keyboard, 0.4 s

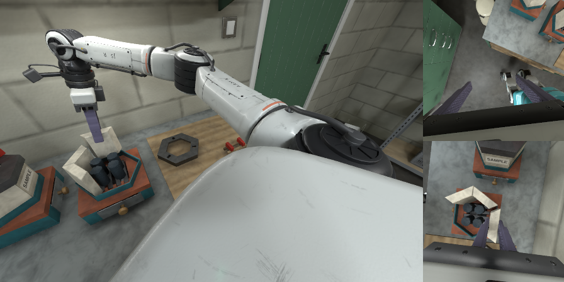R -370 335 406, -14 98 -10, -52 1 86, 25. L -391 93 -228, 0 100 0, 47 0 88, 128. Base. Head -62 41. Camera 1349, 0 66 75, 100 0 0

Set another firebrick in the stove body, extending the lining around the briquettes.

R> a5 s3 x10
